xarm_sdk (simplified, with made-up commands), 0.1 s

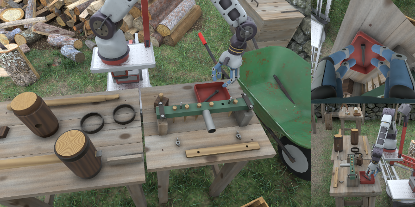R 565 519 83, 11 -16 -98, 82 57 0, 39, tips 19 -27 147, 18 27 147, -18 27 147, -18 -26 147. Base. Camera 1194 146 739, -63 5 -78, 11 99 -3
arm.set_servo_cartesian([565.2, 519.0, 82.5, -179.9, 11.1, 124.5])
arm.set_gripper_position(260)
arm.move_thumb(18.5, -27.1, 146.8)
arm.move_index(18.4, 27.4, 146.5)
arm.move_middle(-18.4, 26.7, 146.8)
arm.move_ring(-18.4, -26.4, 147.0)
base.move(0.0, 0.0, 0.0)

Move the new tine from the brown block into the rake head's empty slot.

arm.set_servo_cartesian([565.8, 516.1, 134.6, -180.1, 10.8, 124.5])
arm.set_gripper_position(238)
arm.move_thumb(18.5, -25.7, 146.8)
arm.move_index(18.4, 26.7, 146.5)
arm.move_middle(-18.4, 26.3, 146.8)
arm.move_ring(-18.4, -26.1, 146.9)
base.move(0.0, -0.1, 0.0)
